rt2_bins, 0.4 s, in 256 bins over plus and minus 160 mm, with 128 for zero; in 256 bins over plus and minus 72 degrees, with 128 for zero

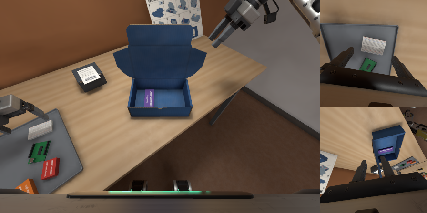R 561 -194 254, 0 50 -87, -100 0 0, 40. L 316 484 78, 8 4 -100, 47 -88 0, 107. Base. Head 0 55. Camera 112 0 477, 57 0 -82, 0 -100 0

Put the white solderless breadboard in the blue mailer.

0 128 128 128 128 128 128 163 131 130 100 128 128 129 7 128 128 128 128 128
